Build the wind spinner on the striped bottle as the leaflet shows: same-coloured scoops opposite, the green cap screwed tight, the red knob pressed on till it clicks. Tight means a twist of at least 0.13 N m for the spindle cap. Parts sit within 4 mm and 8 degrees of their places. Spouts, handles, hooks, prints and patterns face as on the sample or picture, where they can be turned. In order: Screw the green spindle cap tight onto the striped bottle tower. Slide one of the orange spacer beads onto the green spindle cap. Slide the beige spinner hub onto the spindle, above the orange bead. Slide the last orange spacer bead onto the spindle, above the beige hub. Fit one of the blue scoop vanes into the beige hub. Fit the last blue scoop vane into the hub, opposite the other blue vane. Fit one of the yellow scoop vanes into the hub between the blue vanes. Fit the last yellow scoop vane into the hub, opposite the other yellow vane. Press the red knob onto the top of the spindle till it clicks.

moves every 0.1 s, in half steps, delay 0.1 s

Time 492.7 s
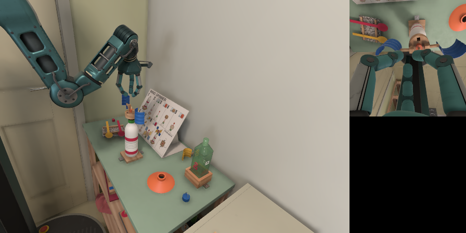C525 R457562430499599510510510401020t500482652i516509652m484509652e416549381

R497528498
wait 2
R500500500
Rt500502500i498499500m502499500
R500502500t500504500i496498500m504498500
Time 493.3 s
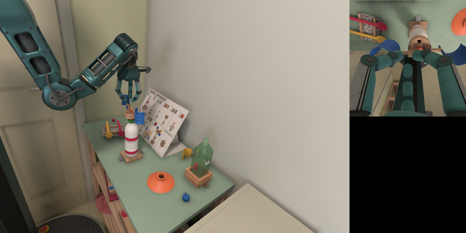C525 R457566429499599511512511401019t500483652i515509652m484509652e414550380

R500504500t500504500i496498500
R499506502t500504500i495497500m504498500
R499508502t500504500i495497500m504498500
R500508500t500504500i495497500m504498500
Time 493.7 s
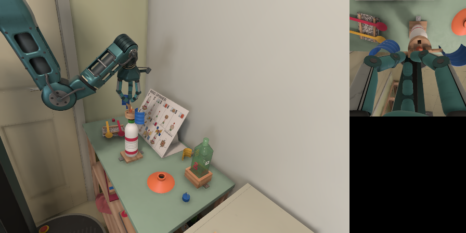C525 R457567430499599511512511401009t500487652i511506653m488507652e413550380

R500508500t500504500i495497500m504498500
R500508500t500504500i495497500m504498500
R500506500t500505500m504497500
R500506500t500501499i497498498m502499499
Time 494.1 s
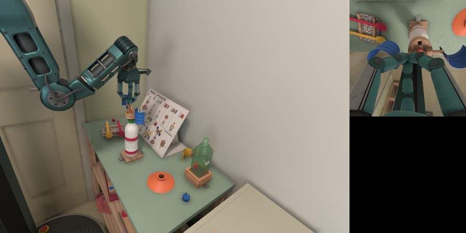C525 R457568430499599511512511401001t500491653i507504654m492505653e412550379

R500506500t500505498i492496496m506496497
R500508500
R503510499
R501512498
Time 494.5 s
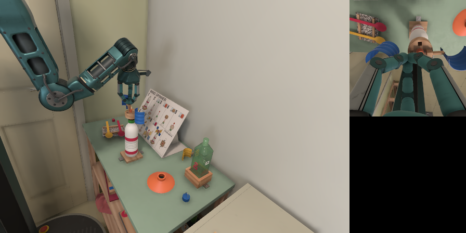C525 R457570430499599511512511401000t500492653i506503654m493504653e412550379

R500514500
R500516500
R500516500
R500520500
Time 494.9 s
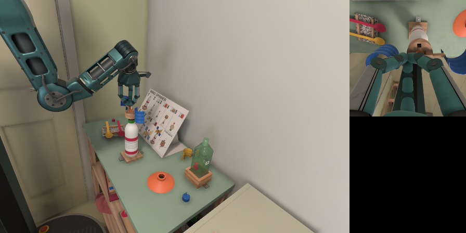C525 R457572430499599511512511401000t500492653i506503654m493504653e411550378

R500522500i494497496
R498526499t500504497m505497497
R500530500i495497497
R502532501
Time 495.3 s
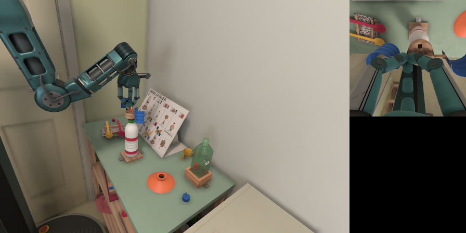C525 R457573430500599512512512401000t500492653i506503652m493504652e410551378

R502534501m504498498
R500534500t500503498
Ri496498499
Rm503498499
R500530500
R500520500i497498499
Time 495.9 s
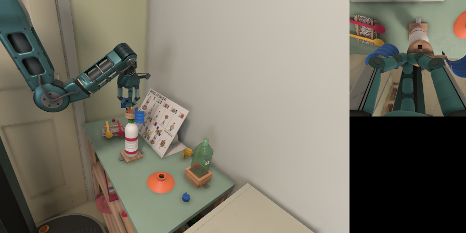C525 R457573430500599512512512401000t500492652i505503651m493504651e410551378

R500510500t500503499
R500500500m502499499
R500492500t500502499
R499492497
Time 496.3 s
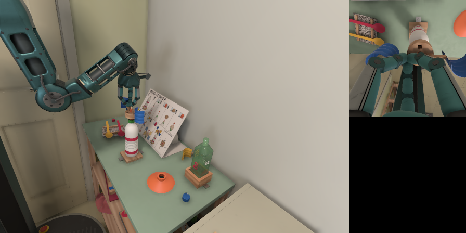C525 R457573430499599511512511401000t500492652i506504652m492504651e411551378

R499494497i496498498
R498498499t500498500i502501500m497502501
Rt500501500i501500500m500500501
Rt500501500m500500501
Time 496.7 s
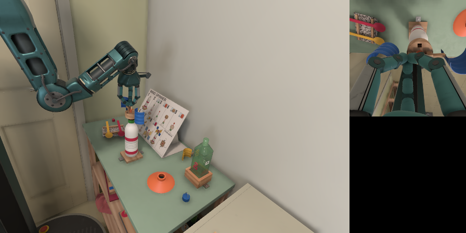C525 R457572429499599511512511401002t500490652i507504652m491505652e411551378

Rt500502500i499499500m501499500
R500490500t500491500i508505500m493504500
R500472500t500488500i511506500m490505500
R499452512503500495500m492505500
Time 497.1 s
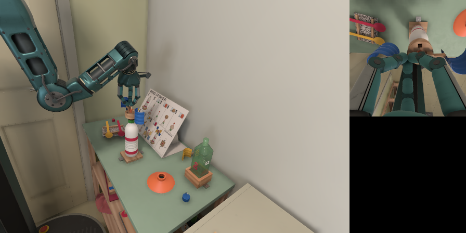C525 R457570430499599511512511401010t500487652i511506652m489507652e412550379

R500440532510498490500
R499440555517496482500t500499500i502501500
R495446574523494477500
R494454588524492475500i499500500
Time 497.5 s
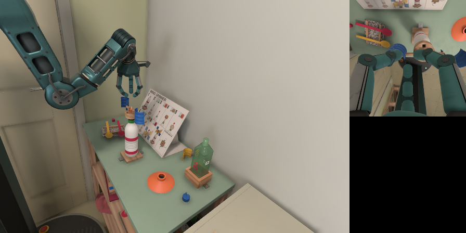C525 R457558438508598519515518403025t500479652i518510652m482510652e414549383

R495458593523492477500t500501500m501500500
R497460597521492480500
R497462600518492484500
R498466603513490487500
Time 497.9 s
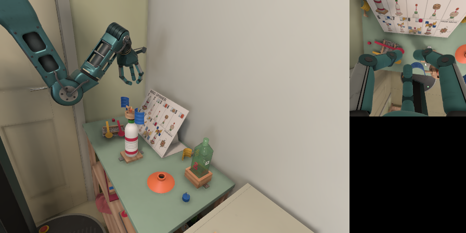C525 R456549458521592534524529408023t500480652i517510652m483510652e415547390

R498468603511490491500i499500500
R498468603508492491500
R496470601507492493500
R495470603505492493500
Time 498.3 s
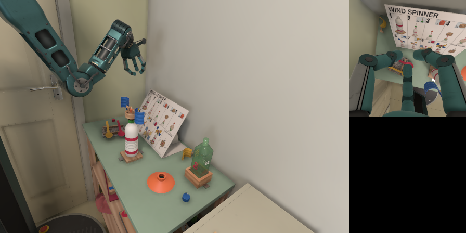C525 R456543479525587542532533411023t500480652i517510652m483510652e419542402

R495470603503492492500
R495468603500494493500
R495468603497494491500
R494468605493496488500
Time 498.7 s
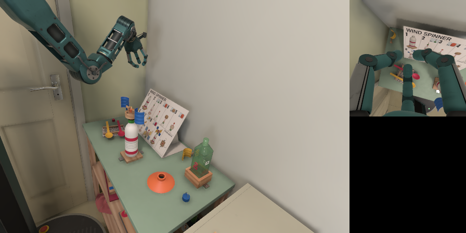C525 R455536501527586544538532413023t500480652i517510652m483510652e421532418

R491470605490498486500
R488470603488502482500
R487468605485504480500
R486470599483506479500
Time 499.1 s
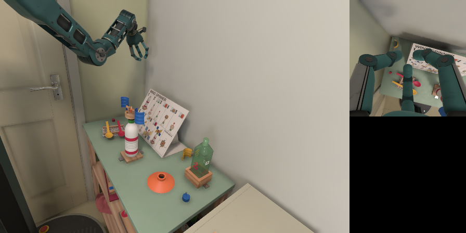C525 R454530523536586537541521411023t500480652i517510652m483510652e419515435

R486472588484506477500
R486476570486506478500
R489480551489506480500
R491486530493504486500
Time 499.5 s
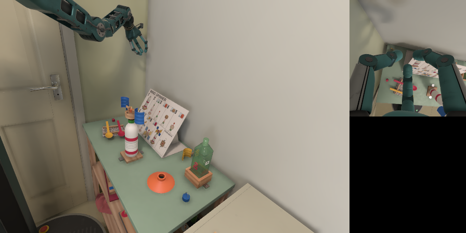C525 R451524540550583525539504408023t500480652i517510652m483510652e413493448

R497494512
hold
R503500499500500500500
hold
